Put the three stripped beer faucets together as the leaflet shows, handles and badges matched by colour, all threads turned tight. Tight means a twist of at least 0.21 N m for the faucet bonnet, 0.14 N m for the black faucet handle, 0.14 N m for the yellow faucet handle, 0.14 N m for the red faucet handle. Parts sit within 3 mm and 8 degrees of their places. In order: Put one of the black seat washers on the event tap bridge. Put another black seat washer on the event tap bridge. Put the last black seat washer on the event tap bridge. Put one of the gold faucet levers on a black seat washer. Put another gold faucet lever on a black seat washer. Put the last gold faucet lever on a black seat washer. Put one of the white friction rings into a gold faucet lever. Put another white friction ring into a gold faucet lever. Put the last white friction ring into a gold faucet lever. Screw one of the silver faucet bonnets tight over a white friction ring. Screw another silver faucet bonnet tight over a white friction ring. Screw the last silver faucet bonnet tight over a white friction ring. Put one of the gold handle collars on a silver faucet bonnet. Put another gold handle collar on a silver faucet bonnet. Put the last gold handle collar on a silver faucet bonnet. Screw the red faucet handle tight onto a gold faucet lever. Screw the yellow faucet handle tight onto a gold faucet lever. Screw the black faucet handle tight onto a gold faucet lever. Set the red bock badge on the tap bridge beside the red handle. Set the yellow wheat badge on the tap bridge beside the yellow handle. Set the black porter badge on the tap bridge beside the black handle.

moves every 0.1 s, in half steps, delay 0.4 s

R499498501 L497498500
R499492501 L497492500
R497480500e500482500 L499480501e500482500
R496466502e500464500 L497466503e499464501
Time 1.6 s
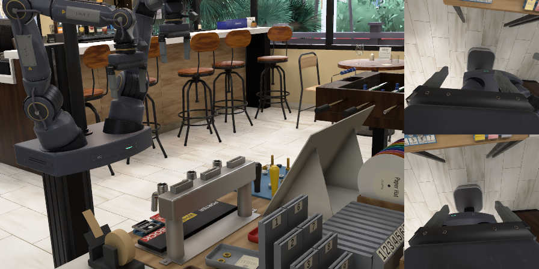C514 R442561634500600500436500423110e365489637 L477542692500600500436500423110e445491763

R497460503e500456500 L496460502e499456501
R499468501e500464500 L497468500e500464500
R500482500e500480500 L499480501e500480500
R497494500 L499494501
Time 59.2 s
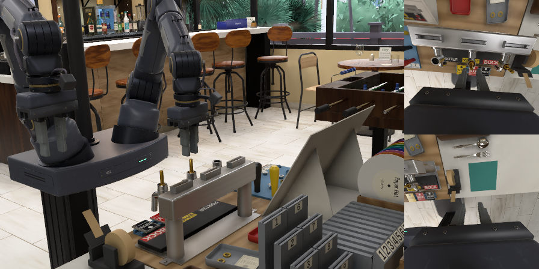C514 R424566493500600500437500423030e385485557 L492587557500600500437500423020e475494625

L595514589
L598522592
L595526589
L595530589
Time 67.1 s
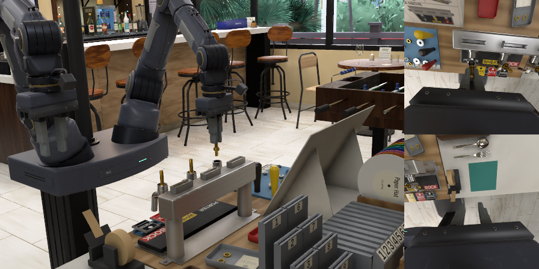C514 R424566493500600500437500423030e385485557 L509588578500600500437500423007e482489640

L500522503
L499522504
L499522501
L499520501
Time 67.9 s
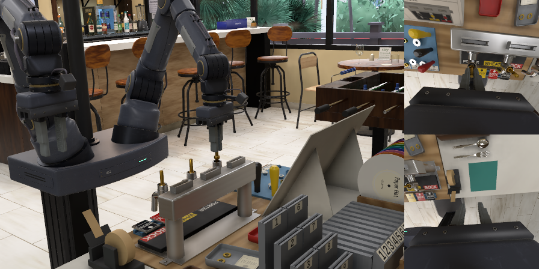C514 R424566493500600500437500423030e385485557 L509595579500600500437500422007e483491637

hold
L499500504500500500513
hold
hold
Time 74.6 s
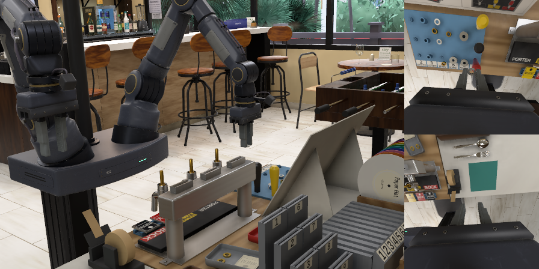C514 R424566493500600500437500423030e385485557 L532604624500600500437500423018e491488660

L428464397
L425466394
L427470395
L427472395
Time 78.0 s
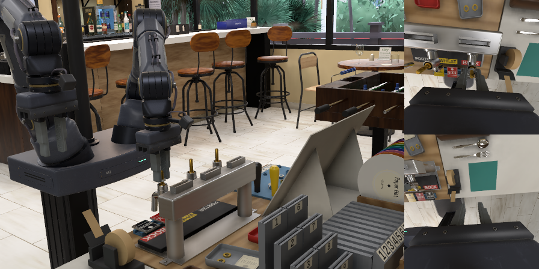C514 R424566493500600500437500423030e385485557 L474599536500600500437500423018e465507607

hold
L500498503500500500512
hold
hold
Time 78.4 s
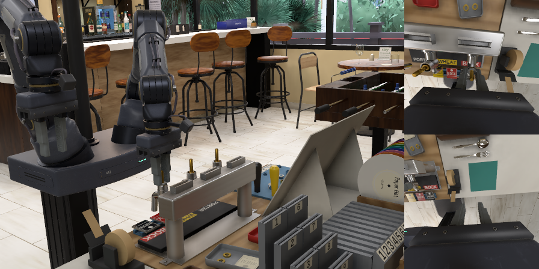C514 R424566493500600500437500423030e385485557 L474601536500600500437500423018e465508606

hold
hold
hold
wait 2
L499478504
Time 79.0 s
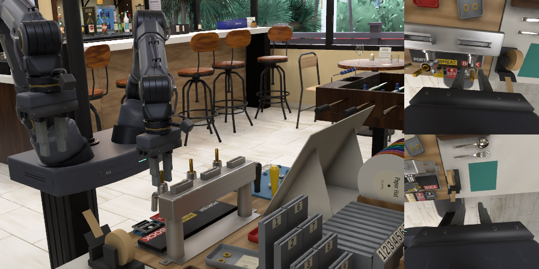C514 R424566493500600500437500423030e385485557 L474601536500600500437500423030e465508606

L500458506
L505440515
L512438532
L530456566
L547480600
L561500618
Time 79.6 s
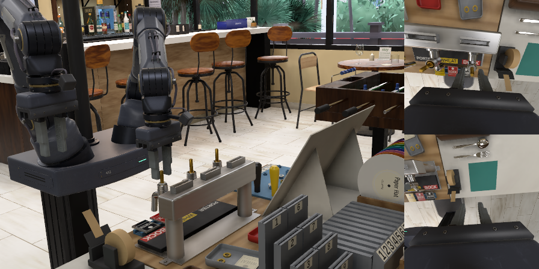C514 R424566493500600500437500423030e385485557 L475595537500600500437500423030e465506608

L567512621
L573520620
L575524617
L578530614
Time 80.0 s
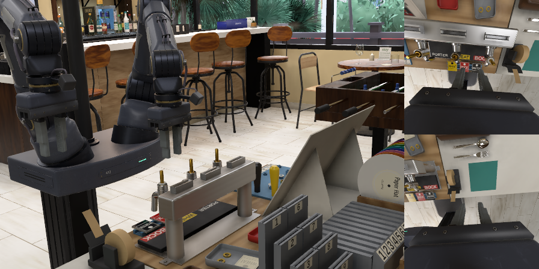C514 R424566493500600500437500423030e385485557 L482588553500600500437500423030e468496620

L579532610
L582534607
L584536604
L586538600
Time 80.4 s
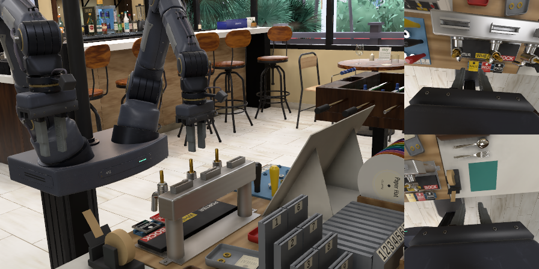C514 R424566493500600500437500423030e385485557 L498593578500600500437500423030e476488637

L590540598
L592544595
L592546592
L595550589
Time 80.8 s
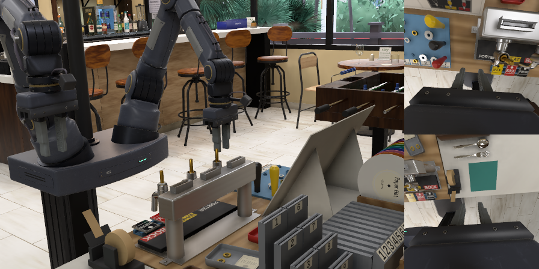C514 R424566493500600500437500423030e385485557 L516601601500600500437500423030e485487648

L594550583
L597558583
L594560575
L582562559
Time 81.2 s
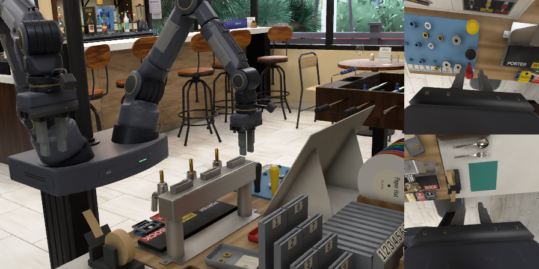C514 R424566493500600500437500423030e385485557 L536611622499600500437500423030e496492655

L562558544
L538544526
L519532512
L506514502
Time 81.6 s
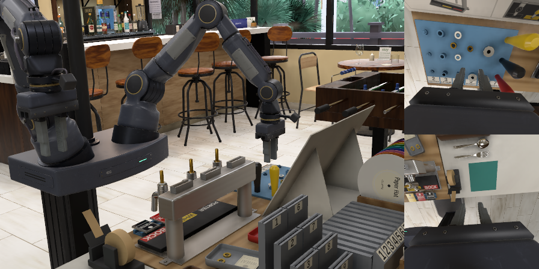C514 R425566493500600500437500423030e385485557 L557624639499600500437500423030e510503660

L500504500
L497498500
hold
L499500501
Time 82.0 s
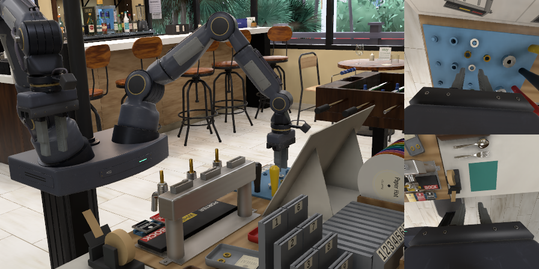C514 R425566493500600500437500423030e385485557 L564633644499600500437500423030e518513661

L497508500
L497514500
L497518500
L500516500
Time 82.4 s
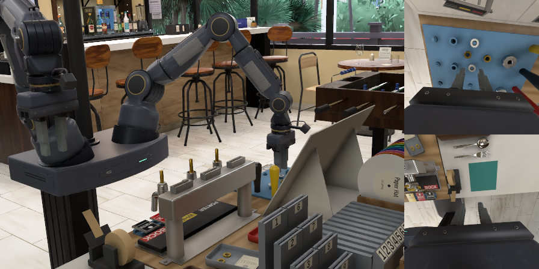C514 R424566493500600500437500423030e385485557 L564633644500600500437500423030e519513661

L500512500
L499506501
L497502500
hold
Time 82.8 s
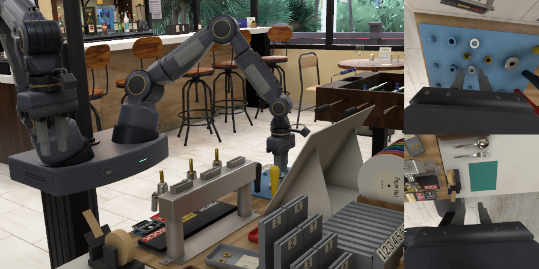C514 R425566493500600500437500423030e385485557 L564637644500600500437500423030e520515660

hold
L499498501500500500470
hold
hold
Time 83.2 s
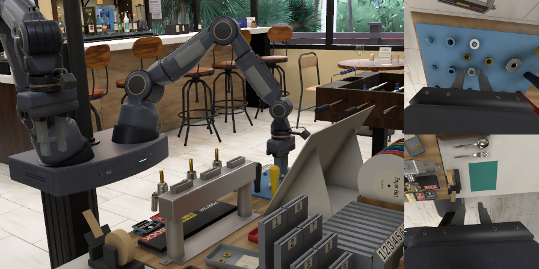C514 R425566493500600500437500423030e385485557 L564638644500600500437500423030e521516660

hold
hold
hold
hold
hold
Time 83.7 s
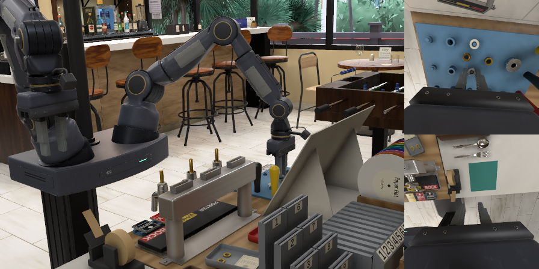C514 R425566493500600500437500423030e385485557 L564638644500600500437500423018e521516660

hold
hold
L497500500
L496500499
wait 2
L497482500
L494460498
L482434481
L463420460
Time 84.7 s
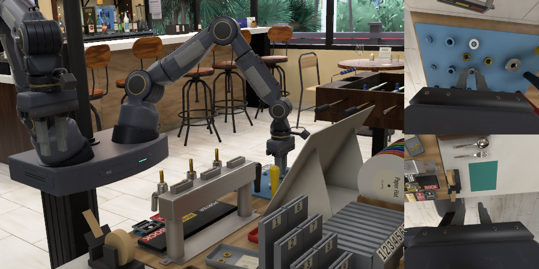C514 R425566493500600500437500423030e385485557 L564638644500600500437500423018e520516660

L445416438
L433422422500500500500
L425428415
L422434413
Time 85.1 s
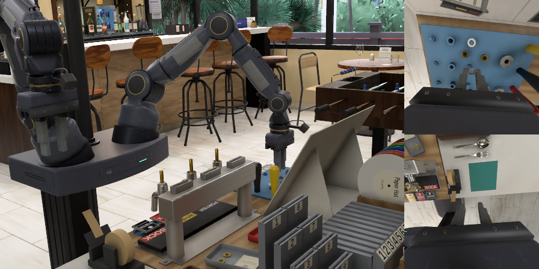C514 R425566493500600500437500423030e385485557 L562630642500600500437500423018e517510660

L421438411
L421442409
L421444409
L422448410
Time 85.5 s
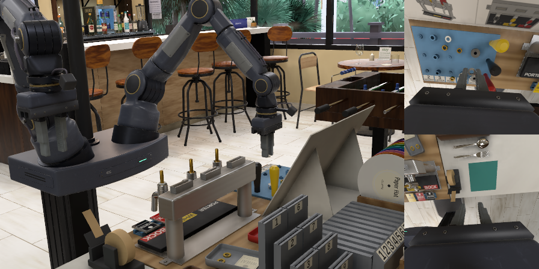C514 R424566493499600500437500423030e385485557 L549613625501600500437500423018e503498656

L419450407
L416452405e456492459
L416456405
L416460405
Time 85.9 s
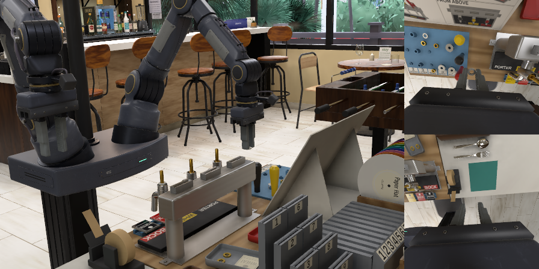C514 R424566493500600500437500423030e385485557 L532600605500600500437501423018e492491650

L416464405
L416472405
L425488415
L438502432
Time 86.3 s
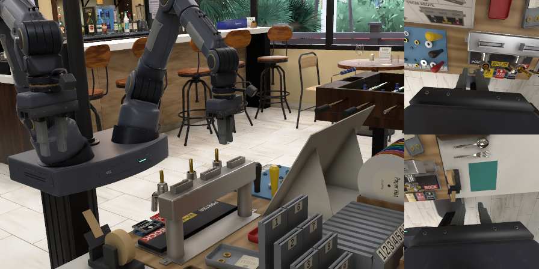C514 R424566493500600500437500423030e385485557 L514590584500600500437501423018e483489642

L462514458
L482520481
L496512496
L499504501
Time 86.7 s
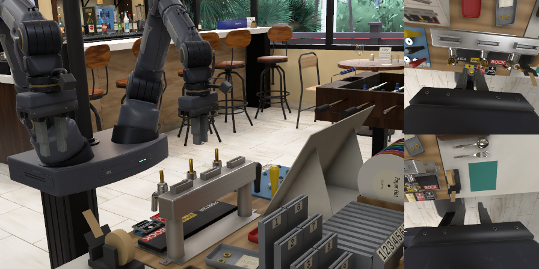C514 R424566493500600500437500423030e385485557 L497584563500600501437501423018e475491630

hold
hold
hold
hold
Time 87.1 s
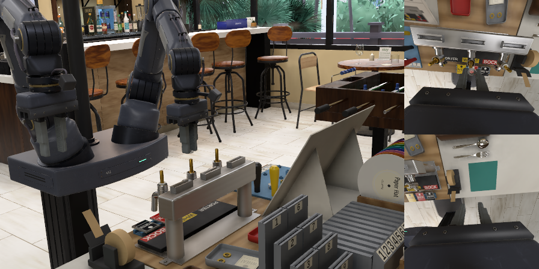C514 R424566493500600500437500423030e385485557 L492588557500600500437500423018e473494625

L500498506
hold
L502498504
hold
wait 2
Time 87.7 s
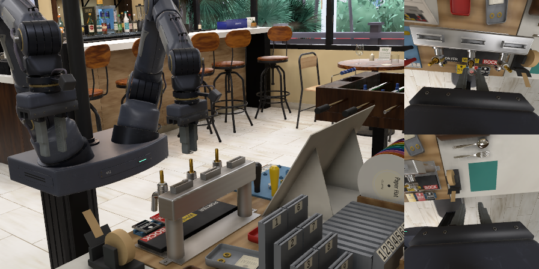C514 R424566493500600500437500423030e385485557 L492588557500600500437500423018e473494625

L500508503
L500520503
L499528504
L500530503
L500532503
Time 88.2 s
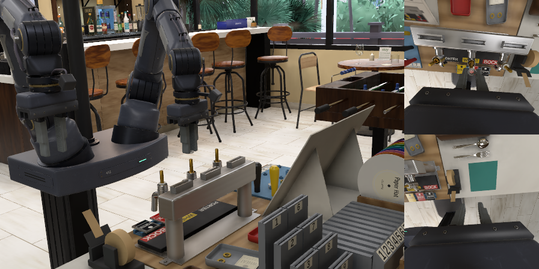C514 R424566493500600500437500423030e385485557 L492588557500600500437500423018e474494625

L500532503
L499528504
L500522503
L500516503
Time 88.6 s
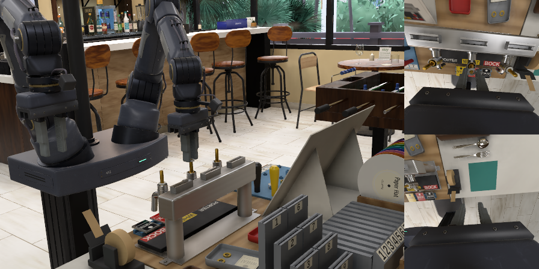C514 R424566493500600500437500423030e385485557 L492594557500600500437500423018e474496623

L500508503
hold
hold
L500500503500498500512
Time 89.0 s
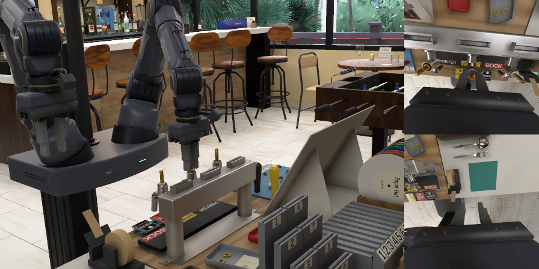C514 R424566493500600500437500423030e385485557 L492601557500600500437500423018e475498620

hold
hold
hold
hold
hold
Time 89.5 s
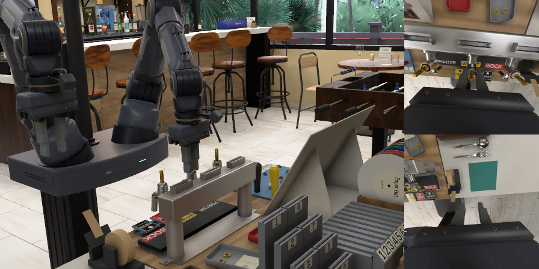C514 R424566493500600500437500423030e385485557 L492601557500600500437500422018e475498620

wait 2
L499478504
L499458504
L506442508
L518438519
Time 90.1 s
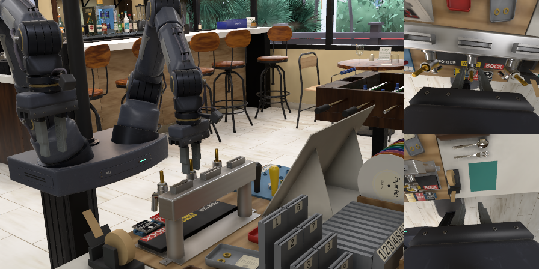C514 R424566493500600500437500423030e385485557 L492601557500600500437500422030e475498620

L547450544
L575474569
L592494584
L596508588
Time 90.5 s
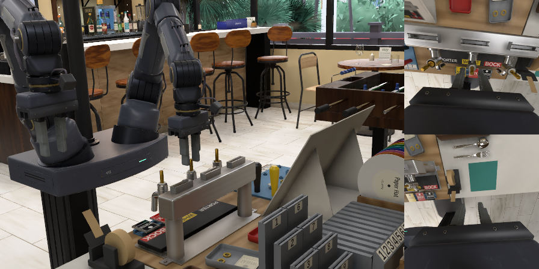C514 R424566493500600500437500423030e385485557 L492594558500600500437500422030e474495623

L599516590
L599522590
L598528589
L593532585
